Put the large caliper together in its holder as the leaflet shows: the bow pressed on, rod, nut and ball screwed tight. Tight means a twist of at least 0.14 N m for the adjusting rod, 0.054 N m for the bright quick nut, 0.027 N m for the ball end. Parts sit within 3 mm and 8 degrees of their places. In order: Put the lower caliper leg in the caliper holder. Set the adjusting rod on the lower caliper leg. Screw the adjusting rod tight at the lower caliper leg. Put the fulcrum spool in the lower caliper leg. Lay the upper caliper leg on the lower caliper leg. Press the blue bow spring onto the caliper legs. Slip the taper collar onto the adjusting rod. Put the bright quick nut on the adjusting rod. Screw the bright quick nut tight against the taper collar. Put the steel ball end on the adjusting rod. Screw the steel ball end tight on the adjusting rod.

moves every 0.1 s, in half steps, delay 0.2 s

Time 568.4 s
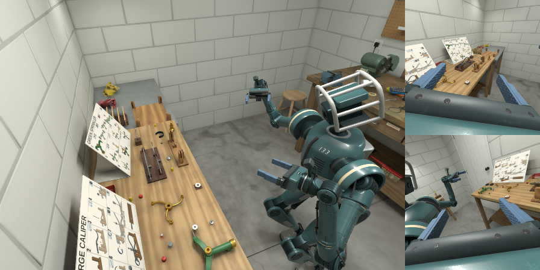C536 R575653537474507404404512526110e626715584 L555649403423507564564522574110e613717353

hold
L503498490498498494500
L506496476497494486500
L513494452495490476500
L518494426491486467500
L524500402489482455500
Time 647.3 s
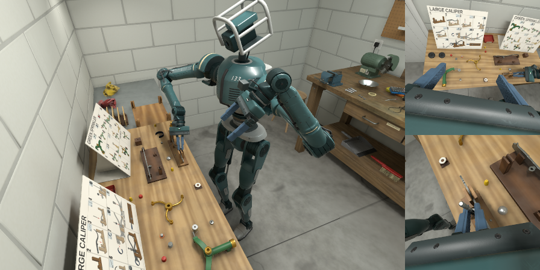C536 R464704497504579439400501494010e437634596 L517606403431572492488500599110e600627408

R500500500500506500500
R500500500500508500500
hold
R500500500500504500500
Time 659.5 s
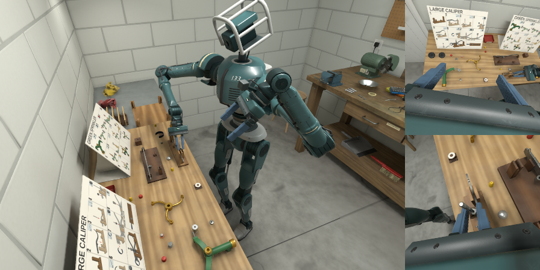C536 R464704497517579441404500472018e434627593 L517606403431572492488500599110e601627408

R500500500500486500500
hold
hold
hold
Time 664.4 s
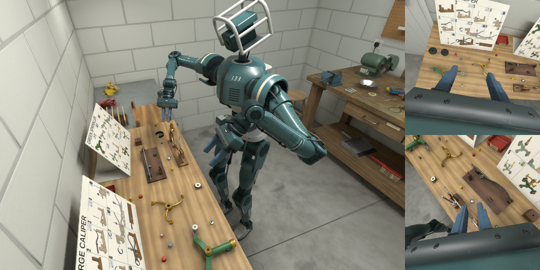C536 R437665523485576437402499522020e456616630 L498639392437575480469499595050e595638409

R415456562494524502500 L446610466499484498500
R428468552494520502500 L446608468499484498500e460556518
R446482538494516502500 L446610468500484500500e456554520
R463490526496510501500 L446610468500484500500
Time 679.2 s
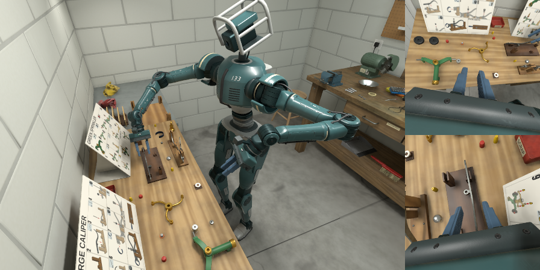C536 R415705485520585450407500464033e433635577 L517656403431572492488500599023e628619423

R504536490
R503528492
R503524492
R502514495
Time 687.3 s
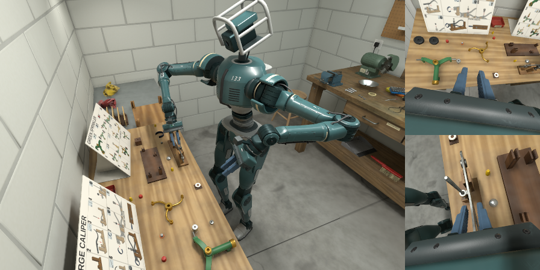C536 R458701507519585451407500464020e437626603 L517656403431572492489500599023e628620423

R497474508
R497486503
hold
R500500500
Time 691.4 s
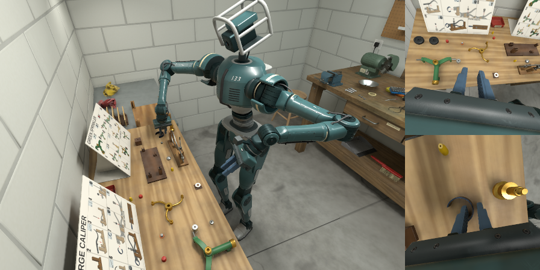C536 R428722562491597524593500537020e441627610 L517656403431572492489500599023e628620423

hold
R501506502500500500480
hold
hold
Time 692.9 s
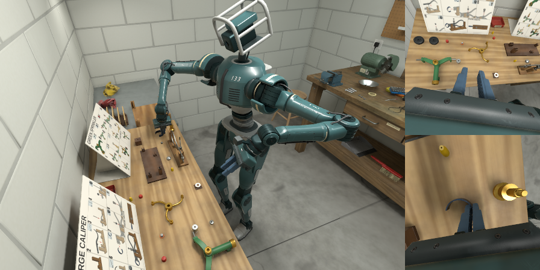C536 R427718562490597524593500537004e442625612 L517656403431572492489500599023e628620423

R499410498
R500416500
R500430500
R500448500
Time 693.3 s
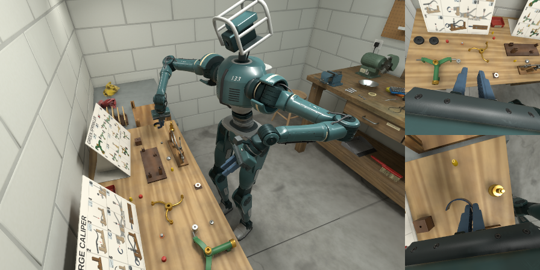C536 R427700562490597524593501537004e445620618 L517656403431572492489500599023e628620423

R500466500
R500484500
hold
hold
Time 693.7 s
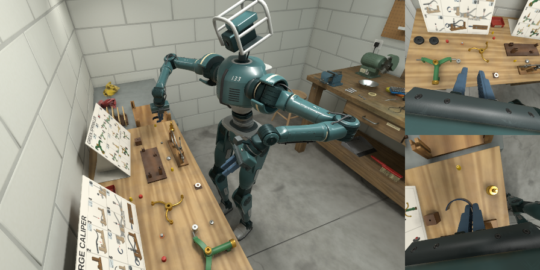C536 R428692562490597524593500537004e446618620 L517656403431572492489500599023e628620423

B499500500
B491503500
B477509500
B464514500
B460516500
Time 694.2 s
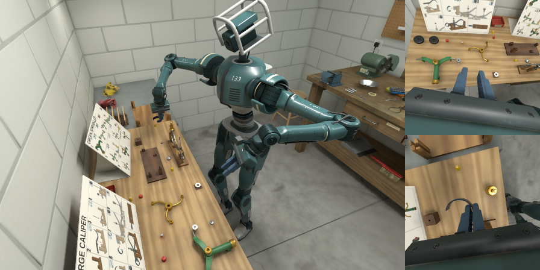C536 R431693563491597524593500537004e450618621 L519656404431572492489500599023e632620424

B466513500
B481507500
hold
hold
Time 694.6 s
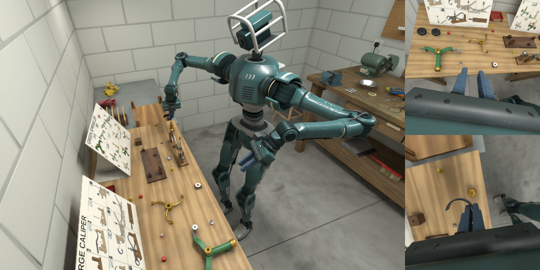C536 R446692567490597524593501537004e465618625 L536656409430571492489500599023e646620428

hold
hold
hold
hold
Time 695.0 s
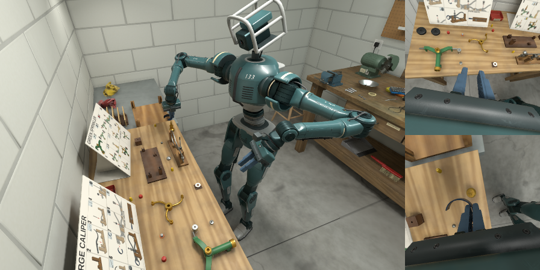C536 R445692567490597524593500537004e464618625 L534656408431572492489500599023e645620428

hold
hold
R502482499500498500500
R502460495500496500500
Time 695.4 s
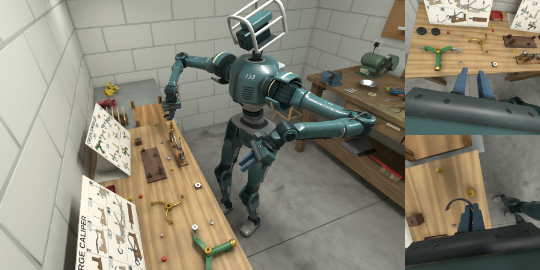C536 R445692567490597524593500537004e464618625 L534656408431572492489500599023e645620428

R504438483498488501500
R507424469498478501500
R515416445501460502500
R522418420501442504500
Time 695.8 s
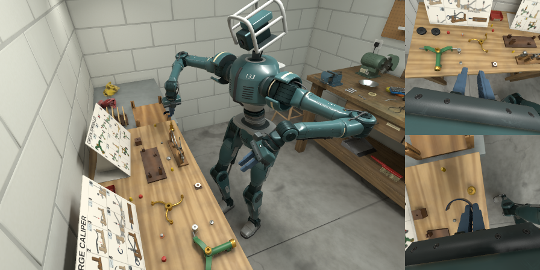C536 R446681564488597522589501545004e464616625 L534656408431572492489500599023e645620428

R529432398504424505500
R532450386505412507500e452474405
R534468379511404511500e452472390
R535480376514402514500e459474381
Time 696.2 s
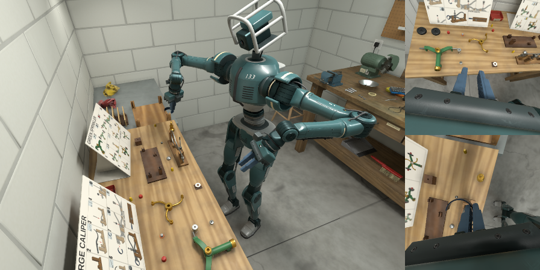C536 R452666545475596515556502583004e455612611 L534656408431572492489500599023e645620428

R534490375518400519500e469480373
R535498376523400521500e480482368
R535508381529402523500e493482367
R532514384532404526500
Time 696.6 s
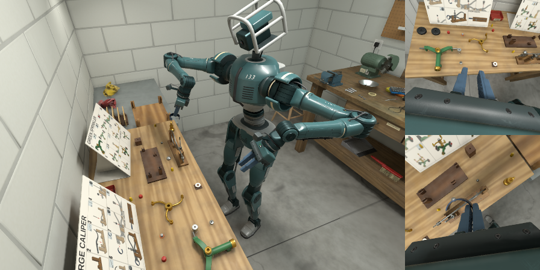C536 R459664519456590503488491599004e449607584 L534656408431572492489500599023e645621428

R529518389536406531500
R529522394539408534500
R529528398544412536500
R526534402549414541500e547486385
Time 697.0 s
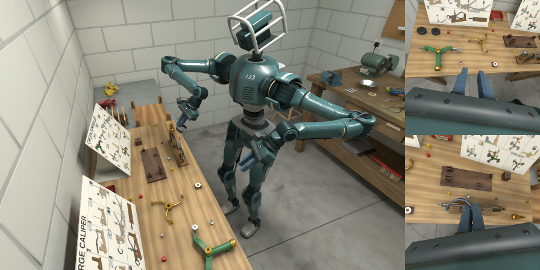C536 R465667496440579490436459565004e452605557 L534656408431572492489500599023e645621428

R522538409552418544500e557488389
R521542416554422545500e565492397
R519546424558428548500
R517550429559432552500
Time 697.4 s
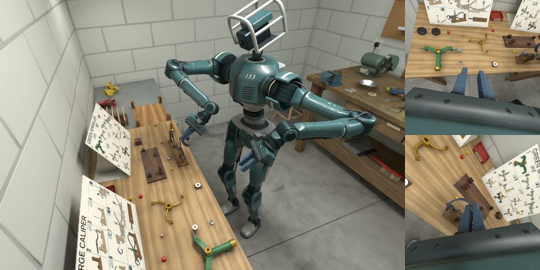C536 R471675477427565478434425501004e463603534 L534656408431572492489500599023e645620428

R514556438563436555500e570538423
R510562449566440558500e550574446
R507566463567446560500e532594468 Le500496500
R504570477567452560500e524600484
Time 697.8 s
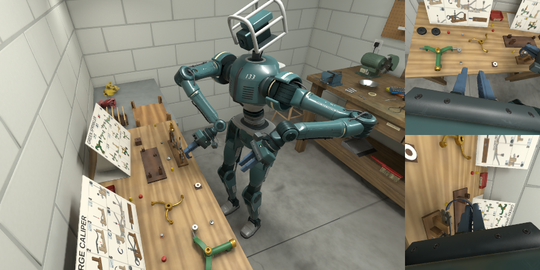C536 R474687462417544466486423437004e477610518 L534656408431572492489500599023e645620428

R500568489560462554500e524592490
R496558500549472547500e519578499
R493546509535480534500e513552501
R496532510524488523500e508536503
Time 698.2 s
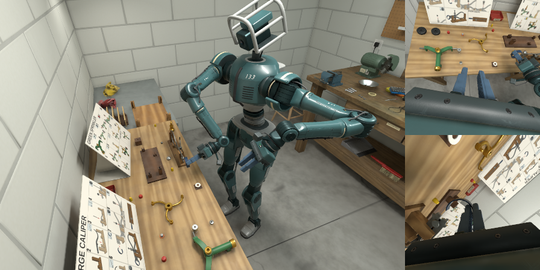C536 R474700460413527458528457414004e483629515 L534656408431572492489500599023e646620428

R498516505513494512500e503520503
R499506503
hold
hold
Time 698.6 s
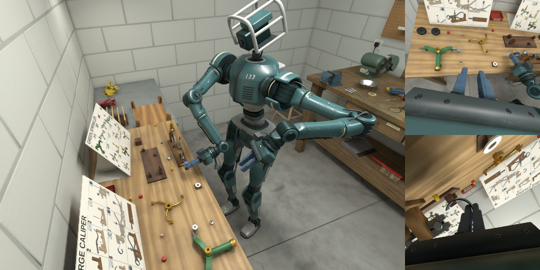C536 R474703461413524457534466412004e484634515 L534656408431572492489500599023e646620428

R498500501
R496500501497502499500
R493498505495502498500
R494498507493502498500
R492498507493502498500
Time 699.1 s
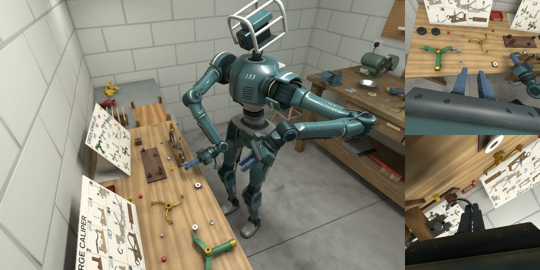C536 R473703461413524457533465413004e483634516 L534656408431572492489500599023e645620428

R492500507493502498500
R492498507495502498500
R495500509
R495500509497500499500
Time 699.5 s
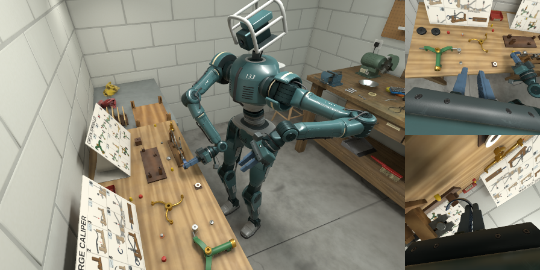C536 R472703463413523457532460414004e481634517 L534656408431572492489500599023e646620428

R496500510
R496500510
R496500510
R496500510
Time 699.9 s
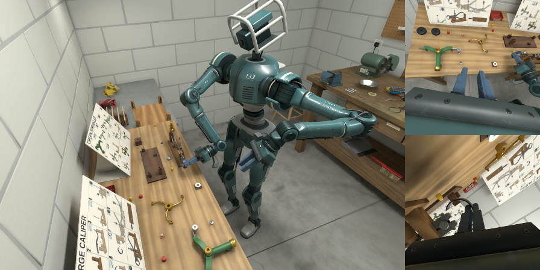C536 R471703465413523457531459415004e480633518 L534656408431572492489500599023e646620428

R496500512
R498500512
R496500510
R495502515
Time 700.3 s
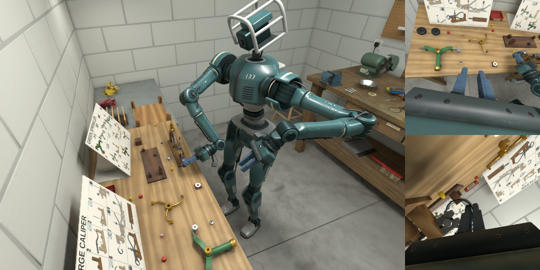C536 R470703467413523456532458415004e479633519 L534656408431572492489500599023e646620428

R492502518503502501500
R498500501500502500500
R498502501503504501500
hold
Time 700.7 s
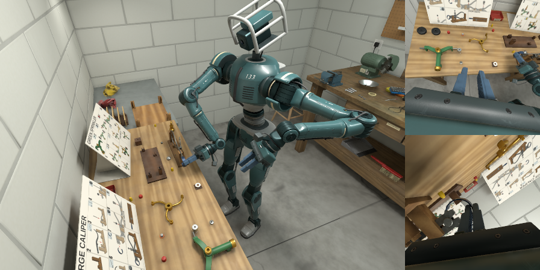C536 R470703467414523454533457416004e478632519 L534656408431572492488500599023e646620428

hold
hold
hold
R501502497502502499500
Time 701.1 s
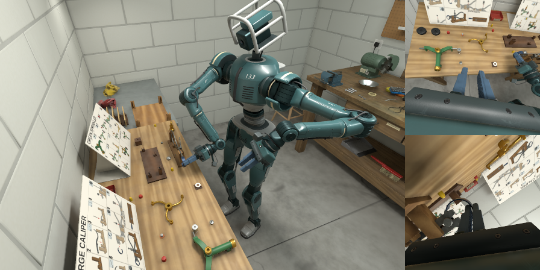C536 R470703467413523456532458415004e479633519 L534656408431572492489500599023e645620428

R503502492
R506500487
R505500485
R503500490
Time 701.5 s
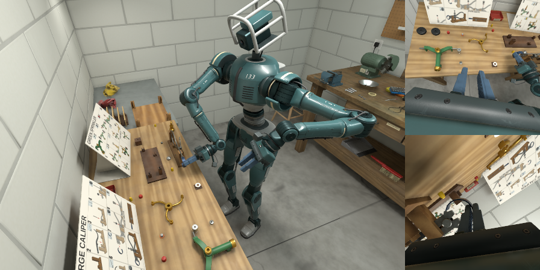C536 R471703465413523457531459415004e480633518 L534656408431572492489500599023e645620428

hold
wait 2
R501500502501500502500
R500500504501500504500
R498500507
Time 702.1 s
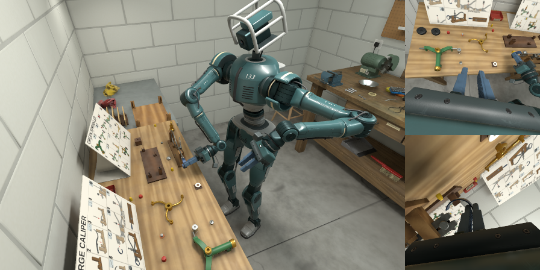C536 R471703464413523457531459415004e481633518 L534656408431572492489500599023e645620428

R497500508
R496500510
R496500510
R496500510
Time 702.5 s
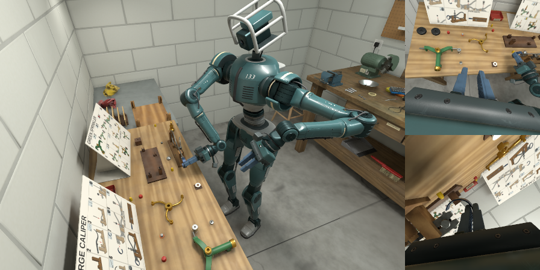C536 R471703466413522457532460414004e480633518 L534656408431572492489500599023e646620428

R496500510
R494500513
R493502516
R500500500500500500500
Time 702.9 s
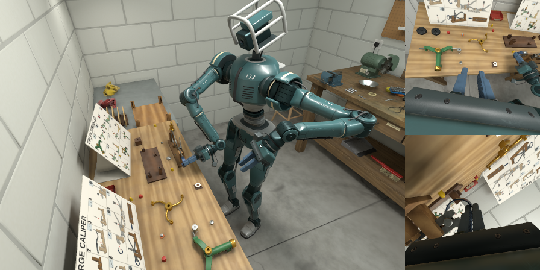C536 R470703467413522456533459415004e479633518 L534656408431572492489500599023e646620428

R500502500503502501500
hold
hold
hold
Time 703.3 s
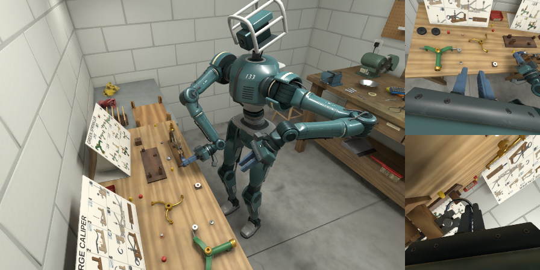C536 R470703467413522455533459415004e479633518 L534656408431572492489500599023e645620428

hold
R499500498503502501500
R503502492
R506500487502502499500
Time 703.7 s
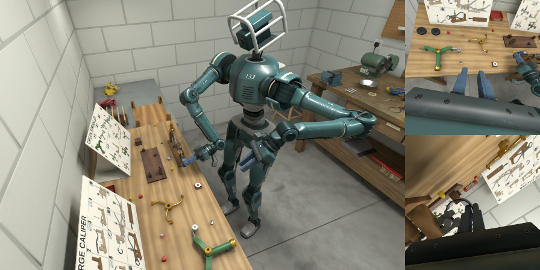C536 R470703467413522456533459415004e480633518 L534656408431572492489500599023e645620428

R507500484
hold
hold
hold
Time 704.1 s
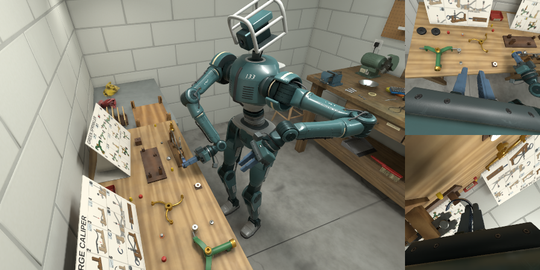C536 R471703464413523457532460414004e481633517 L534656408431572492489500599023e645620428

hold
R503498501498498501500
R503496503497498503500
R500496506
R499498509
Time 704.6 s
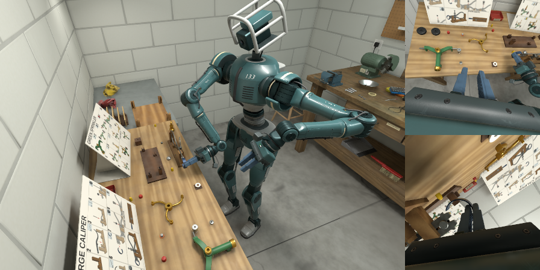C536 R471703465413521456533459415004e481633517 L534656408431572492489500599023e645620428

R496500510
R496500510
R496500510
R496498510
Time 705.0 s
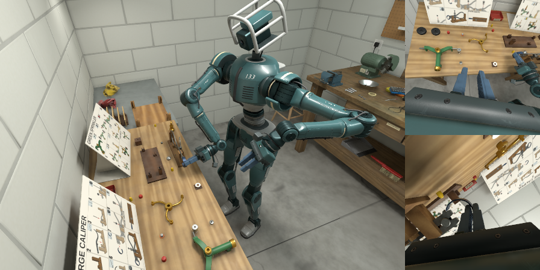C536 R471703466413521456533459415004e480633518 L534656408431572492489500599023e646620428

R496500510
R493500514
R491500516
R500500500500500500500
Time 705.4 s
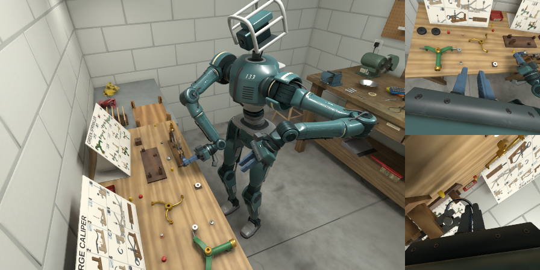C536 R471703467413521455534458416004e479633518 L534656408431572492489500599023e646620428

R498500501503502501500
hold
hold
hold
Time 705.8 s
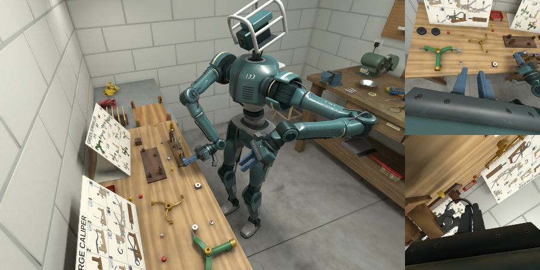C536 R471703467413521455534458416004e480633518 L534656408431572492489500599023e645620428

hold
R499500498
R500500496
R500500494
hold
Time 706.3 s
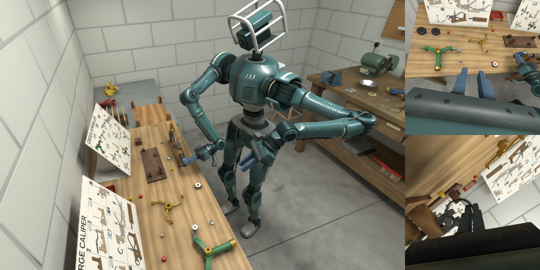C536 R471703467413521455534459415004e480633518 L534656408431572492489500599023e645620428

hold
hold
R498500501500500500514
R501500502499500498509
R510498509
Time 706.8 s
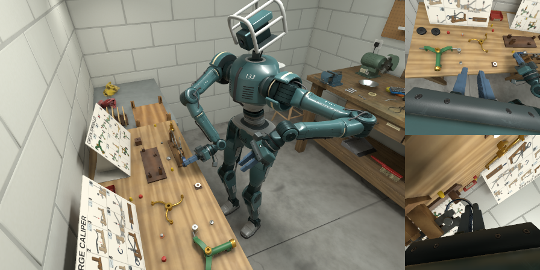C536 R471703467413521455534459415004e480633518 L534656408431572492489500599023e646620428

R525496514
R532492515
R532490515
R527488513
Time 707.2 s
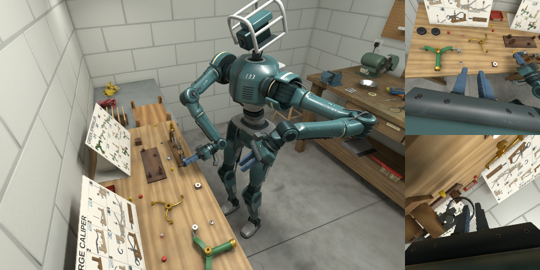C536 R474702469413522455533458416013e480633517 L534656408431572492489500599023e645620428

R522490511
R513494506
R505498502
hold
